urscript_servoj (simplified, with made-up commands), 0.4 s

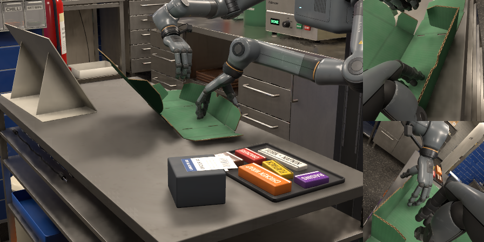R joints 37 52 -37 99 101 -69 -59, 534 -115 959, 0 17 -98, -8 98 17, 9, tips 15 32 123, 24 58 127, 6 58 125, -14 60 122. L joints 17 34 -48 116 23 -72 25, 471 56 867, -11 9 -99, -81 56 14, 96, tips 17 13 122, 29 -106 124, 6 -107 125, -18 -107 121. Torso joints 729. Base. Camera 1138 1726 1404, -29 -91 -30, -95 31 -1
right: servoj([0.6396, 0.8990, -0.6483, 1.7309, 1.7710, -1.2073, -1.0305])
right: rq_move(231)
right: set_thumb([0.015, 0.032, 0.123])
right: set_index([0.024, 0.058, 0.127])
right: set_middle([0.006, 0.058, 0.125])
right: set_ring([-0.014, 0.060, 0.122])
left: servoj([0.2934, 0.5962, -0.8430, 2.0167, 0.3945, -1.2503, 0.4369])
left: rq_move(0)
left: set_thumb([0.017, 0.013, 0.122])
left: set_index([0.029, -0.106, 0.124])
left: set_middle([0.006, -0.107, 0.125])
left: set_ring([-0.018, -0.107, 0.121])
set_torso([0.729])
set_base([0.000, 0.000, 0.0000])

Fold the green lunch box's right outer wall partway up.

right: servoj([0.4848, 0.9127, -0.3823, 1.4249, 2.1089, -1.3747, -1.4104])
right: rq_move(118)
right: set_thumb([0.016, 0.013, 0.124])
right: set_index([0.027, 0.081, 0.126])
right: set_middle([0.006, 0.080, 0.125])
right: set_ring([-0.015, 0.081, 0.122])
left: servoj([0.3066, 0.5891, -0.8479, 1.9894, 0.4221, -1.2721, 0.4309])
left: set_middle([0.006, -0.105, 0.126])
set_base([0.000, 0.000, -0.0003])
